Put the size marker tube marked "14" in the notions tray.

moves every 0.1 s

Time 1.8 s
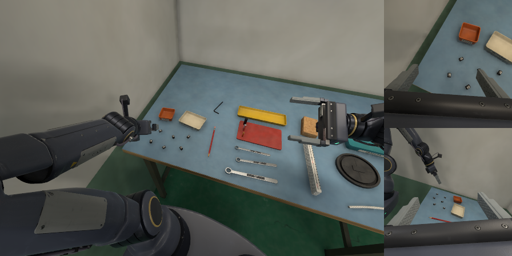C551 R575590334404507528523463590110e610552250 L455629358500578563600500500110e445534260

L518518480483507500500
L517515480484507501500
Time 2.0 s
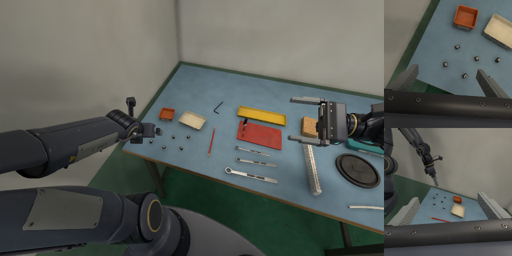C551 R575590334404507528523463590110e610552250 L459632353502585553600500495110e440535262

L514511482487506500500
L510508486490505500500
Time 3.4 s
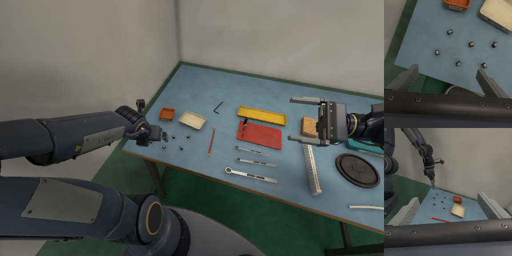C551 R575590334404507528523463590110e610552251 L465636351503591541600500493110e438535268

L529515523495487500460
L532518526495485499460
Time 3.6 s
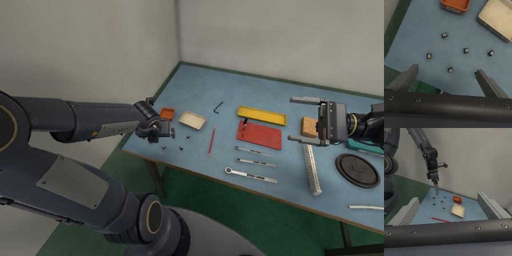C551 R575590334404507528523463590110e609552250 L470639355500592538600500501109e440534280

L530521526495485499500
L527523524496486499460
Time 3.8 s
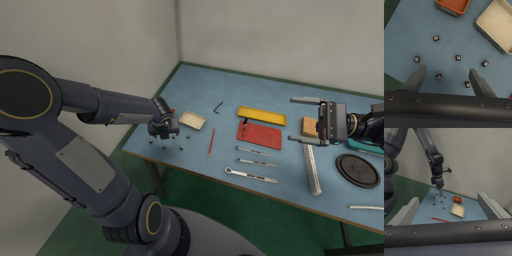C551 R575590334404507528523463590110e609552250 L478645362495594533599500514073e441536295

L519522519497488499460
L510520513498490499468
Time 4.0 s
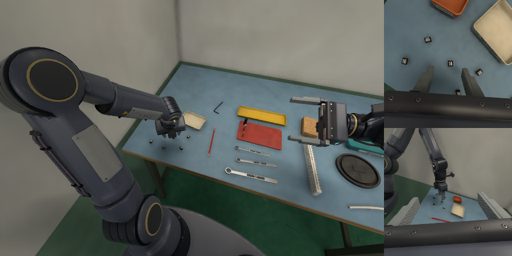C551 R575590334404507528523463590110e609552250 L481650365493595530597500523044e444539306

L503513506
hold
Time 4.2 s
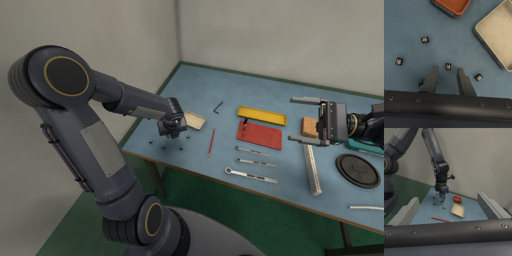C551 R575590333404507528523463590110e609552250 L482652366492595530597500525034e446541311

L500499499500500500500
hold
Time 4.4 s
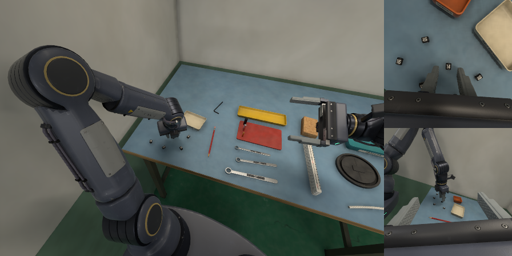C551 R575590334404507528523463590110e609552250 L482652366492595529597500526034e446541311

hold
L499506502
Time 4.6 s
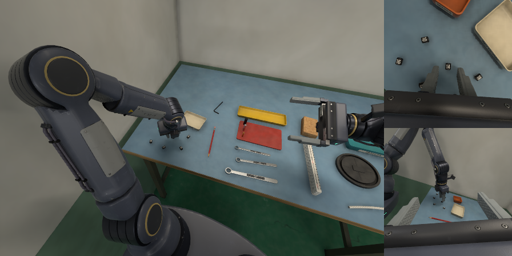C551 R575590334404507528523463590110e609552250 L482652367492595529597500525034e446541311

L498512504
L498513504
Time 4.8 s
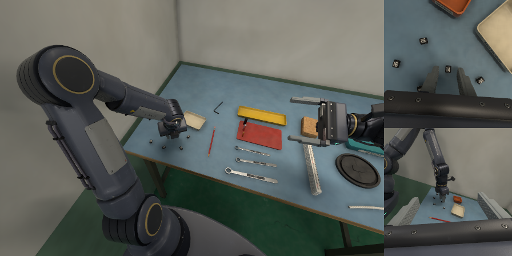C551 R575590334404507528523463590110e609552250 L482655368492595529597500525034e447542313

L499510503e499506511
L499507501
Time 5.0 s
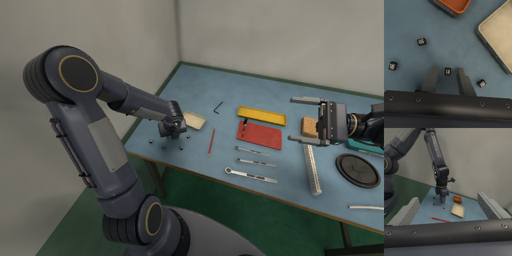C551 R575590334404507528523463590110e609552250 L482658368492595529597500525034e447543316

L499504501
L500502500
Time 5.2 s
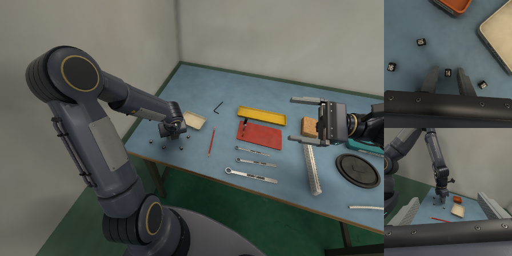C551 R575590334404507528523463590110e609552250 L482658369492595529597500526034e447544317

hold
hold
L499499499500500500466
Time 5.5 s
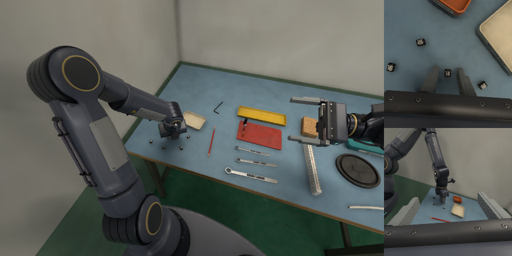C551 R575590334404507528523463590110e609552250 L482659369492595529597500525034e447544317

hold
hold
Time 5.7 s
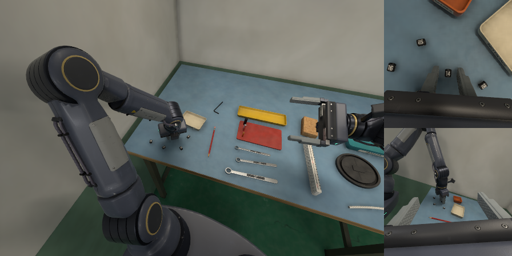C551 R575590334404507528523463590110e609552250 L481658369492595529597500526027e447544317

hold
hold
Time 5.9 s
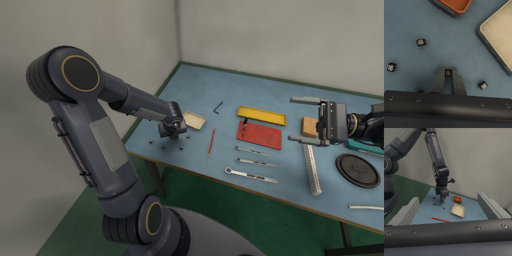C551 R575590334404507528523463590110e609552250 L481658369492595529597500526012e447544317

hold
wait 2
L500491500500502500500
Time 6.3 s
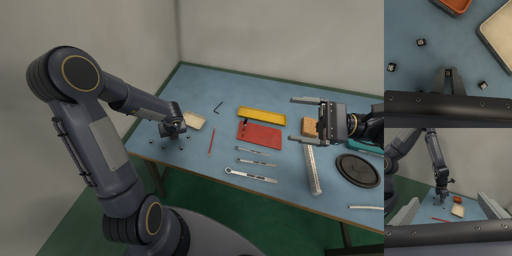C551 R575590334404507528523463590110e609552250 L481658369492595529597500526011e447544317

L501481501501504500500
L505471504501506500500
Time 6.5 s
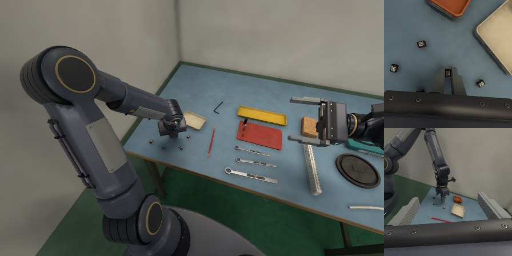C551 R575590334404507528523463590110e609552250 L482655369493595530597500523011e446543314

L511467510501508500500
L519472520501510500500
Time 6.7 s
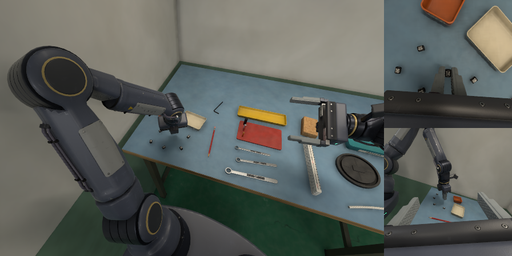C551 R575590334404507528523463590110e609552250 L483650370494595531598500519011e445541311

L526483528501510500500
R500500500 L530494533502510500500
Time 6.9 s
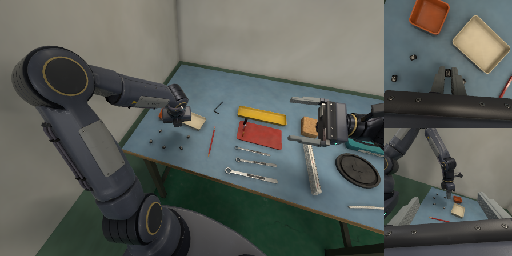C551 R575590334404507528523463590110e609552250 L489644377497595532600500510011e446542314

L531501533502510500500
L529506530502510500500
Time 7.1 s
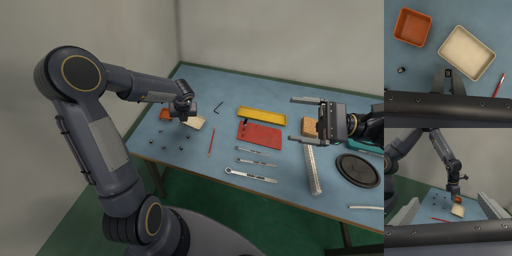C551 R575590334404507528523463590110e609552250 L496644384499594533600500502011e449545320

L525510525502509499500
L518512519502507499500
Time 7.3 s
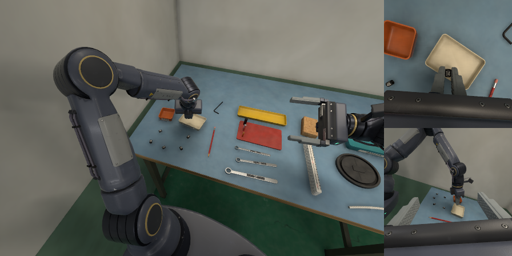C551 R575590334404507528523463590110e609552250 L502646389501594534600500496011e451549326

L512512512501505500500
L505508506501503500500
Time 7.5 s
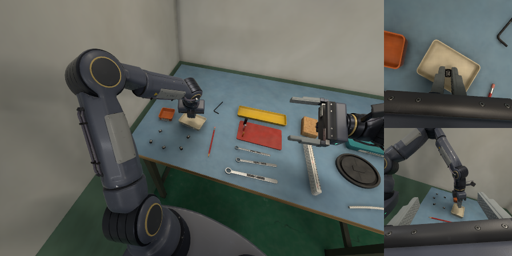C551 R575590334404507528523463590110e609552250 L505649392503594534600500492011e453551329

hold
L499499499
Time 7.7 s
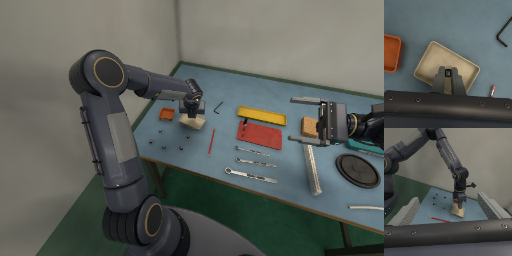C551 R575590334404507528523463590110e609552250 L505650393503594535600500490011e453552330

hold
hold
